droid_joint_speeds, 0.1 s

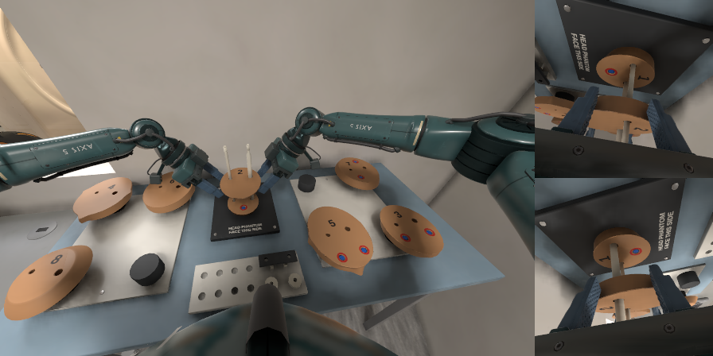R joints 96 25 -100 82 -58 57 -50, 508 16 117, -6 57 -82, -99 -12 -1, 60. L joints 92 53 -96 99 -64 56 -45, 493 138 115, 9 -60 -79, 99 13 2, 60. Torso joints 329. Base. Head 0 40. Camera 115 0 459, 76 0 -64, 0 -100 0

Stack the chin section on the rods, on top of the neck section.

[-0.28, -0.01, -0.08, -0.04, -0.15, -0.21, -0.13, 0.46, -0.31, -0.04, -0.08, -0.06, -0.14, -0.26, -0.16, 0.45, 0.000, 0.000, 0.000, 0.00, 0.00, 0.00]
